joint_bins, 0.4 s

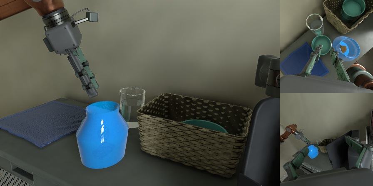R joints -7 37 36 122 -74 63 -42, 445 -327 312, 72 69 -7, 69 -72 -1, 138. L joints 53 59 -33 110 -111 90 7, 564 191 163, 38 -16 -91, -67 -73 -15, 36. Torso joints 473. Camera 177 -325 353, 72 62 -31, 66 -75 3

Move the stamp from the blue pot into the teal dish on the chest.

128 128 128 128 128 128 128 255 158 109 109 104 146 157 90 66 128
